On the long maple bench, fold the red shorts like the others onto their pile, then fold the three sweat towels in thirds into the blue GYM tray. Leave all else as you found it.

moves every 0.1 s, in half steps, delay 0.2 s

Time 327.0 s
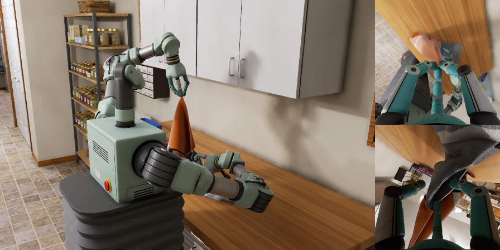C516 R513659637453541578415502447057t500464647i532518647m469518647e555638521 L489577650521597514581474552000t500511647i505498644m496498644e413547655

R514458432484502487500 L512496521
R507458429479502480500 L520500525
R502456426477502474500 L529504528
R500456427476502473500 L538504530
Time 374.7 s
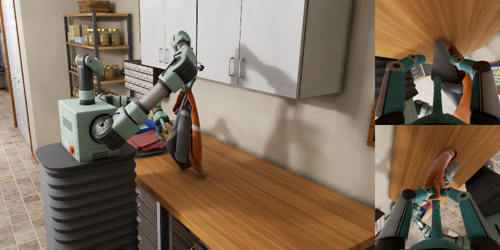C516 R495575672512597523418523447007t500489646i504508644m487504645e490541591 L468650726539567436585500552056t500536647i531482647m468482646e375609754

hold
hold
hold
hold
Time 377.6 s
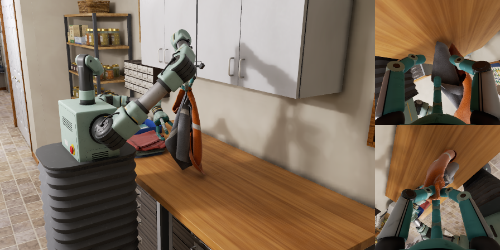C516 R495573672512597522423523441007t500489646i504508644m487504645e489540592 L468650726539567436585500552056t500536647i531482647m468482646e375609754

R502464506494466492500
R502466506496466491500
R501468504495464489500
R501468504495464489500
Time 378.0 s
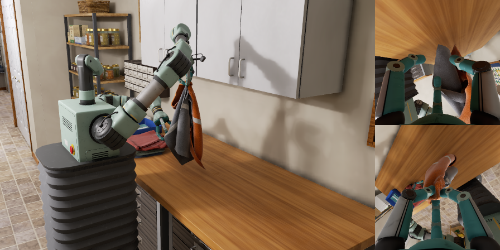C516 R496568674513597521437525427007t500489646i503508644m486503645e484536596 L468650726539567436585500552056t500536647i531482647m468482646e375609754

R501468504493466490500
R501470504495466489500
R499472506495466489500
R499472506495464489500
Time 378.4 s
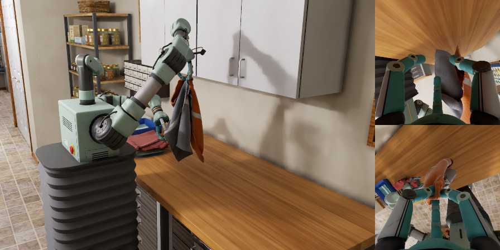C516 R496562676515597521457525413007t500489646i503509644m486503645e479533600 L468650726539567436585500552056t500536647i531482647m468482646e375609754

R501472504494464492500
R501472504494464492500
R501474504495466489500
R499476506495466489500
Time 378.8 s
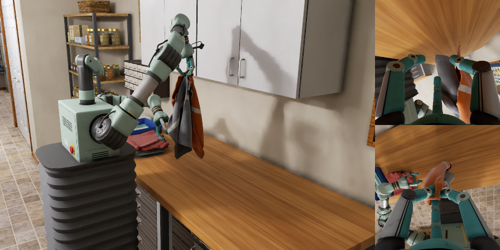C516 R496556678516596521482524404007t500489646i502509644m486502644e474531604 L468650726539567436585500552056t500536647i531482647m468482646e375609754

R501476504495466489500
R501476504496466491500
R500478503495464489500
R500480503493466490500
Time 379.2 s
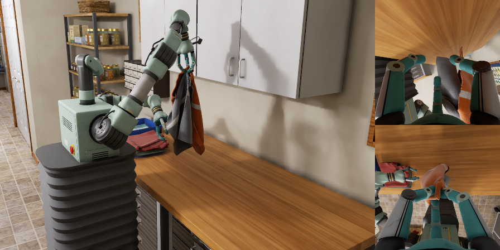C516 R497552680518596521503521402007t500489646i501509643m486502644e470530608 L468650726539567436585500552056t500536647i531482647m468482646e375609754

R498482501494472492500
R498486501497478495500
hold
R498498494
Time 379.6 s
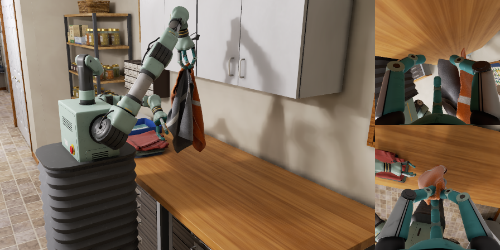C516 R497548682519596521527516405007t500489646i501509643m485501644e465531613 L468650726539567436585500552056t500536647i531482647m468482646e375609754

hold
hold
hold
hold
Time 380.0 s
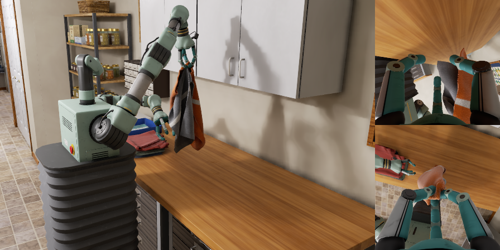C516 R497547682519596522532515407007t500489646i500509643m485501644e464531615 L468650726539567436585500552056t500536647i531482647m468482646e375609754

hold
hold
hold
hold
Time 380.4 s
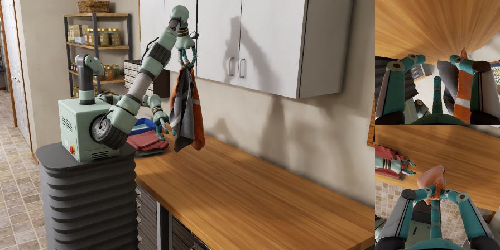C516 R497547682519596522532515407007t500489646i500509643m485501644e464531615 L468650726539567436585500552056t500536647i531482647m468482646e375609754

hold
hold
hold
hold
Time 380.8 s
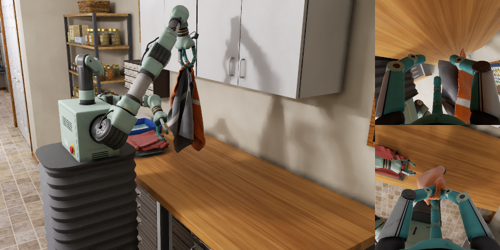C516 R497547682519596522532515407007t500489646i500509643m485501644e464531615 L468650726539567436585500552056t500536647i531482647m468482646e375609754

hold
hold
hold
hold
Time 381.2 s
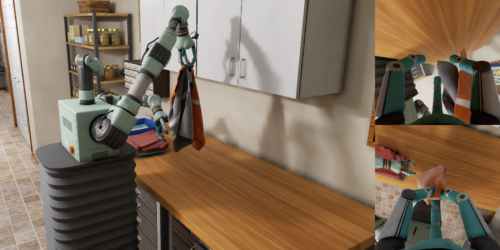C516 R497547682519596522532515407007t500489646i500509643m485501644e464531615 L468650726539567436585500552056t500536647i531482647m468482646e375609754

hold
hold
hold
hold
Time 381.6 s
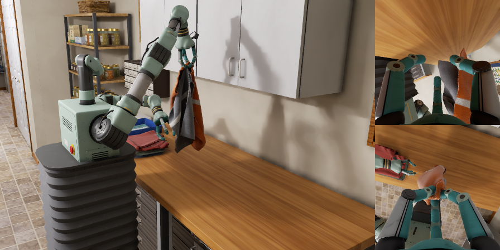C516 R497547682519596522532515407007t500489646i500509643m485501644e464531615 L468650726539567436585500552056t500536647i531482647m468482646e375609754

hold
hold
hold
hold
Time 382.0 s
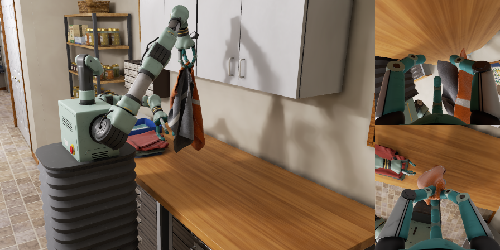C516 R497547682519596522532515407007t500489646i500509643m485501644e464531615 L468650726539567436585500552056t500536647i531482647m468482646e375609754

hold
hold
hold
hold
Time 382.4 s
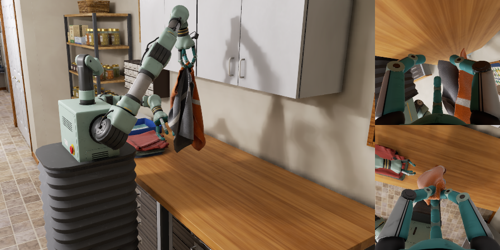C516 R497547682519596522532515407007t500489646i500509643m485501644e464531615 L468650726539567436585500552056t500536647i531482647m468482646e375609754

hold
hold
hold
hold
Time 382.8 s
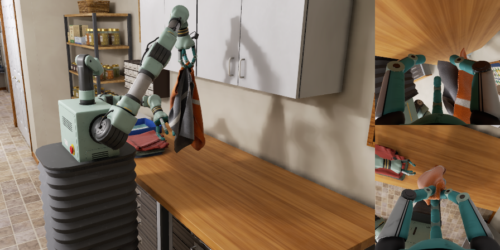C516 R497547682519596522532515407007t500489646i500509643m485501644e464531615 L468650726539567436585500552056t500536647i531482647m468482646e375609754

hold
hold
hold
hold
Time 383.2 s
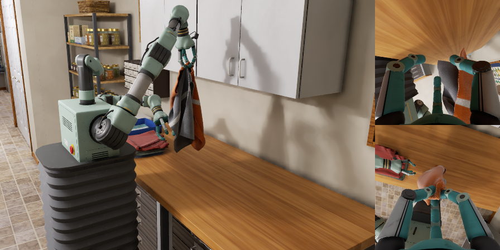C516 R497547682519596522532515407007t500489646i500509643m485501644e464531615 L468650726539567436585500552056t500536647i531482647m468482646e375609754

hold
hold
hold
hold
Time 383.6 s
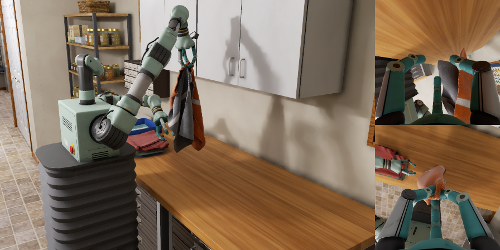C516 R497547682519596522532515406007t500489646i500509643m485501644e464531615 L468650726539567436585500552056t500536647i531482647m468482646e375609754

hold
hold
hold
hold
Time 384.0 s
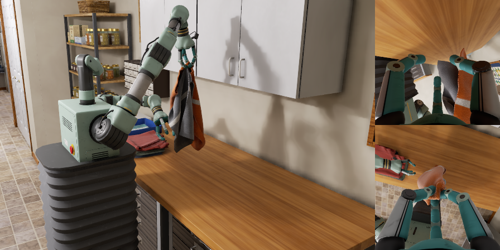C516 R497547682519596522532515407007t500489646i500509643m485501644e464531615 L468650726539567436585500552056t500536647i531482647m468482646e375609754

hold
R500510493 L498496497506506498500
R500524493500498500500 L497496495509512496500
R502540489 L497496495516518491500
R502550486500500503500 L495496493518524487500
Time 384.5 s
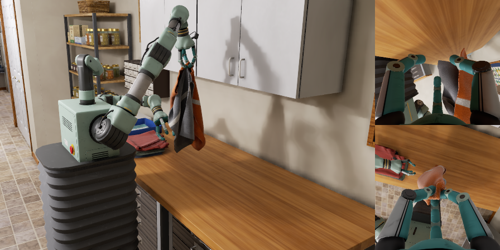C516 R497548682519596522532515406007t500489646i500509643m485501644e465531614 L468650726539567437586499552056t500536647i531482647m468482646e375609754

R503556483500500503500 L494496492520528486500
R503556483 L494496492522528487500
R505552482500498503500 L494496495522528487500
R505550482 L494494495522528487500
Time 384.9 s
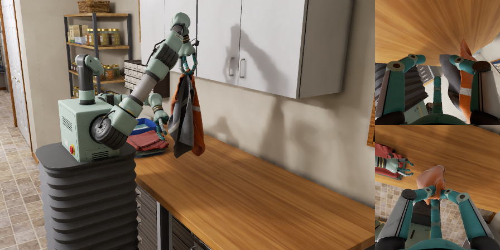C516 R498557681518596521533514407007t500489646i500509643m485501644e473532607 L467650725534571439592488538056t500536647i531482647m468482646e377607754

R506548481498500504500 L495496493522528487500
R508546480 L496496491522528487500
R510542479500498503500 L499496491522528487500
R510540479500498503500 L500496493521528488500
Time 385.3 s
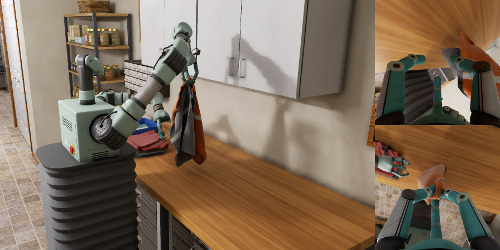C516 R499567678517596520533514407007t500489646i500509643m485501644e481535600 L466650725530577444595476518056t500536647i531482647m468482646e378605753

R513538476501498504500 L500496490519530489500
R513536474501498504500 L500496490516532491500
R514534471502496506500 L500498490516534491500
R515532470502496506500 L502500486515534494500
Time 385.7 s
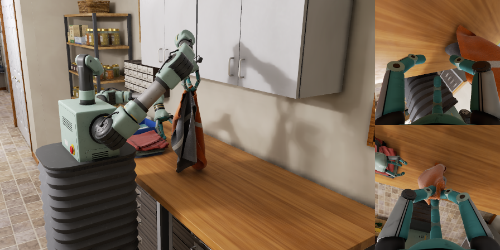C516 R501575676515597520533514407007t500489646i500509643m485501644e487539596 L466650724527582449595468499056t500536647i531482647m468482646e380602753

R518530466502496506500 L503500483515534494500
R519528465502496506500i485482485 L505500482515534494500
R520528462503496505500 L503502481515534494500
R520526462503496505500 L503502481515534494500
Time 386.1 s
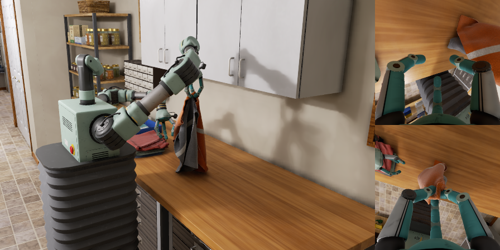C516 R505582670511597521535516408007t500489646i500509643m485501644e493544590 L467650722519586453589465472056t500536647i531482647m468482646e385600752

R521528461502496506500 L504502478515534494500
R521526461502496506500 L504502478514534492500
R521528461502496506500 L504504478514534492500
R520528462503496505500 L504504478514534492500
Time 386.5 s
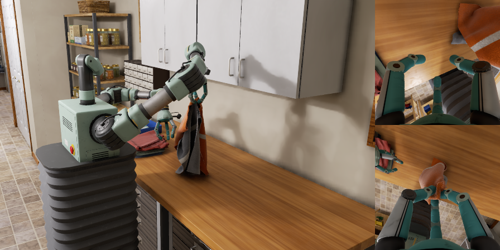C516 R509588664507597523536519409007t500489646i500509643m485501644e498549582 L468651720512590458579465449056t500536647i531482647m468482646e390598751

R521528464505496507500 L506502477513534494500
R521528464505496507500 L504502475513534494500
R521530464505496507500 L506504477511536495500
R520530462505496507500 L506506474511536495500
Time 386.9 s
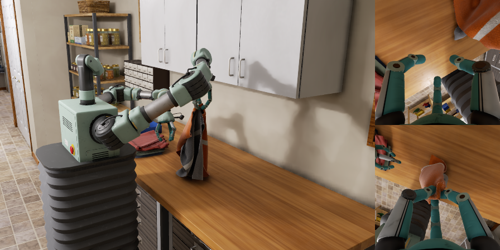C516 R513594657502597525538522410007t500489646i500509643m485501644e502554575 L469653716508593464564468430056t500536647i531482647m468482646e394596749

R520530462505496507500 L509506474510536493500
R520528462505496507500 L509506472510536493500
R521528464506494505500 L511506470510536493500
R521530464506494505500 L510506469510536493500
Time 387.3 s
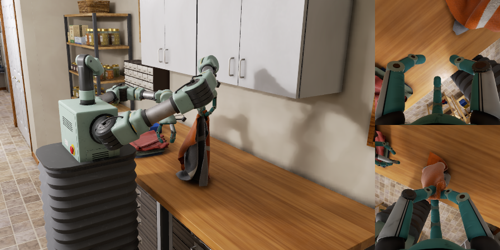C516 R518600651497596528539527412007t500489646i500509643m485501644e505560567 L470654712504595470544471415056t500536647i531482647m468482646e399594747

R521530464505496507500 L512508468510536493500
R520528462505496507500 L510508469508534494500
R517522469503496505500 L509506474508528497500
R513518476 L506504481507522495500
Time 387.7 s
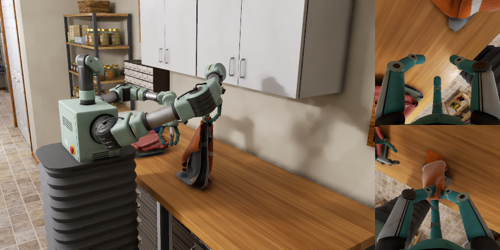C516 R522606644492595531541531414007t500489646i500509643m485501644e507566560 L473656706501597475521476405056t500536647i531482647m468482646e405593744

R504508488501498502500
hold
L496498501500500500500
hold
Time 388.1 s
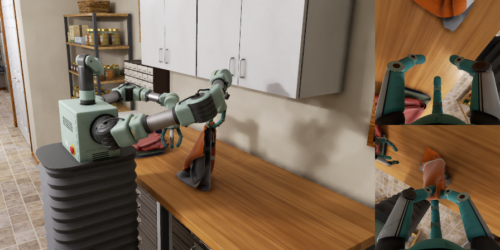C516 R525610640490594532541534415007t500489646i500509643m485501644e508570555 L475657702500598479507479402056t500536647i531482647m468482646e409592742

hold
hold
hold
R497498500
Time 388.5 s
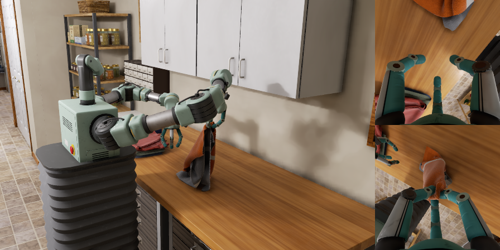C516 R525610639489594533541534416007t500489646i500509643m485501644e508570555 L475657703500598479506479402056t500536647i531482647m468482646e410592742

R496498501 L497496500
hold
hold
hold
R493486505500502497500 L496496501501502494500
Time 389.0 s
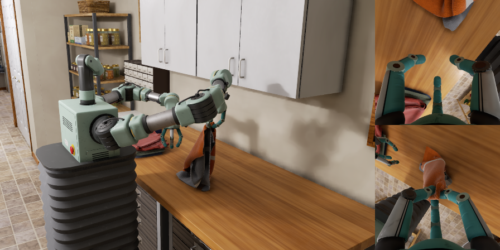C516 R525610640489594533541534416007t500489646i500509643m485501644e508570555 L475657702500598479506479402056t500536647i531482647m468482646e410592742

R490474510499504496500 L496494501502506489500
R484458519498506494500 L494492502503508483500
R481448525497508492500 L494490502504510478500
R482442530499510491500 L493490500503512473500
R483440531499510491500 L493492500505512472500
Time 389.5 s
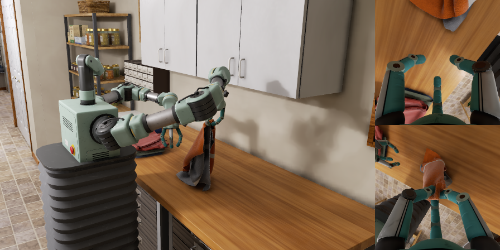C516 R524607641492594532540533414007t500489646i500509643m485501644e507567557 L475657703505598481502480402056t500536647i531482647m468482646e407592743

R483440531499510491500 L493494500505512472500
R485440530499510491500 L494494499505512472500
R486440529499512491500 L494494499503510473500
R487442531500514493500 L496496498503510473500
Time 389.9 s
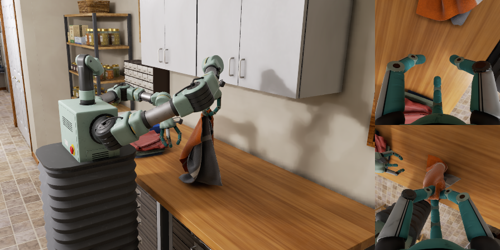C516 R522598646498595532537530412007t500489646i500509643m485501644e505560563 L474656703518597482493484402056t500536647i531482647m468482646e400594747

R488440532501522494500 L497498500503508469500
R488440532503530498500 L497500500502508467500
R490438534506536498500 L498500497500506466500
R488438535507538500500t500520488 L499498496500506466500
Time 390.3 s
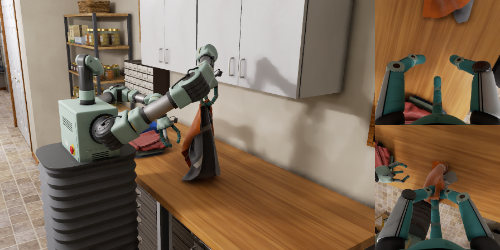C516 R520586653507595531529528408007t500489646i500509643m485501644e501552570 L475655703537592483482489402056t500536647i531482647m468482646e393597750

R488440535507538500500 L501498494500506466500e461528510
R490440531504536499500i484483485 L504500495500506466500
R491444528504536499500 L503502493499508467500
R493446525507536500500 L503498493498506465500
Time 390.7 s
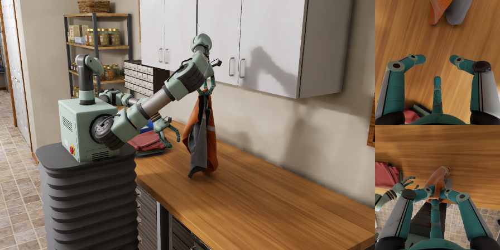C516 R518574660515594532506531405007t500488646i501508643m486502644e496545577 L475655703555581482476495403056t500536647i531482647m469482646e384603752

R492452520508538501500m525492485 L503498493497504468500
R495454513509538503500 L504500492495502469500
R495456511509538506500 L506500491493502473500
R497458509512536506500 L506502491493500473500
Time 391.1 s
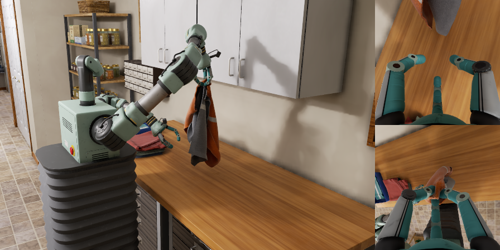C516 R517565666522593531484534408007t500488646i501508643m486502644e490540585 L477655702571567479472499404056t500536647i531482647m469482646e377610753

R495460511512536506500 L508502490493500473500
R495462511512538506500 L508504490491500472500
R496462508509538506500 L509502489491500472500
R497464507509538506500e480484534 L509504489492500474500e478574479
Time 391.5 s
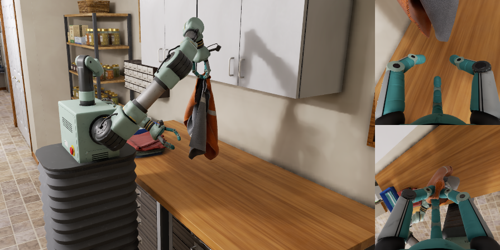C516 R516557668525592531461539417006t500488646i502508643m486502644e485536590 L479655701582553476472500404056t500536647i531482647m469482646e371619753

R498466504509536506500 L509504489493500473500e478582472
R497468502512536506500 L510504490493500473500e478582469
R497476500509530506500 L508504490494500477500e484572470
R499482496508524504500 L508502490496500483500e492558474
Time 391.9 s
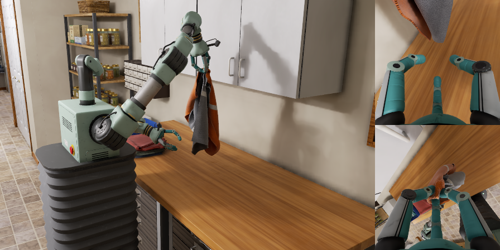C516 R516551670529591530442541429006t500488646i502508643m487503645e480533595 L480656699588538473471500404056t500536647i531482647m469482646e367632749

hold
hold
R499498496 L499496496499500498500
hold
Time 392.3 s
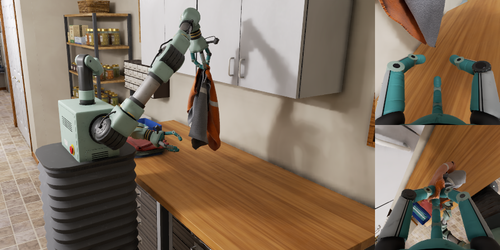C516 R516547671531591529429542444006t500488646i502507643m487503645e478532598 L482656698593525472471500404056t500536647i531482647m469482646e364643744

hold
hold
hold
hold
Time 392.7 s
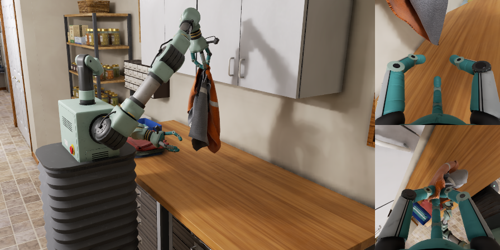C516 R516547671531591529429542444006t500488646i502507643m487503645e478532598 L482656698593524472471500404056t500536647i531482647m469482646e364643744

hold
R499498491 L499498496
hold
hold
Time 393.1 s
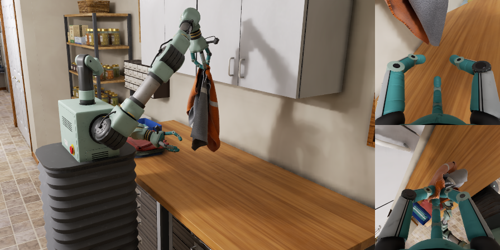C516 R516547671531591529429542444006t500488646i502507643m487503645e478532598 L482656698593524472471500404056t500536647i531482647m469482646e364643744

R498498494 L499496496
L499496496
hold
hold
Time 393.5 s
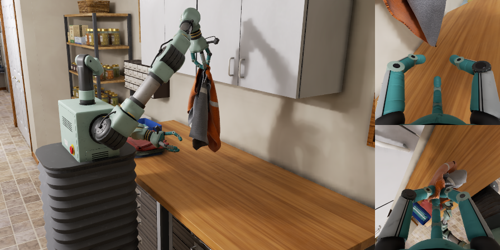C516 R516547671531591529429542444006t500488646i502507643m487503645e478532597 L482656698593524472471500404056t500536647i531482647m469482646e364643744

hold
hold
hold
hold
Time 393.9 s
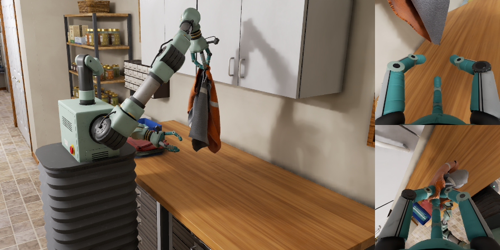C516 R516547671531591529429542444006t500488646i502507643m487503645e478532597 L482656698593524472471500404056t500536647i531482647m469482646e364643744

hold
hold
hold
hold
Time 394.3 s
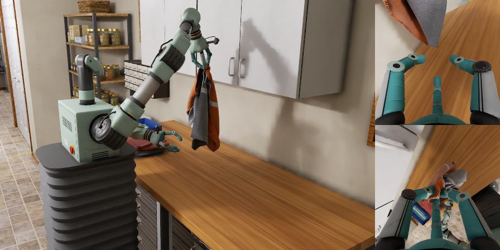C516 R516547671531591529429542444006t500488646i502507643m487503645e478532597 L482656698593524472471500404056t500536647i531482647m469482646e364643744

hold
hold
hold
hold
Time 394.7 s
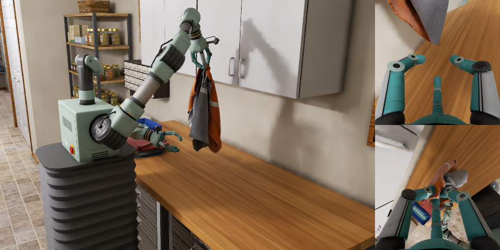C516 R516547671531591529429542444006t500488646i502507643m487503645e478532597 L482656698593524472471500404056t500536647i531482647m469482646e364643744

hold
hold
hold
hold
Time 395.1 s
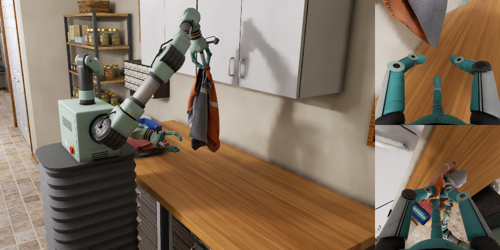C516 R516547671531591529429542444006t500488646i502507643m487503645e478532597 L482656698593524472471500404056t500536647i531482647m469482646e364643744

hold
hold
hold
hold
